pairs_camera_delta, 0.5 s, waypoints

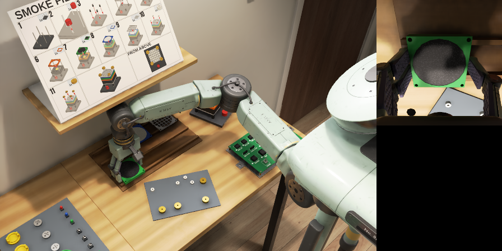R -200 143 1443, -1 70 72, 76 -46 46, 80. Base. Camera 1164, 1 -70 -71

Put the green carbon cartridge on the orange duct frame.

position x=+59 y=-18 z=-28 rotation rx=+7.2 ry=+1.7 rz=+12.1 grip=-9
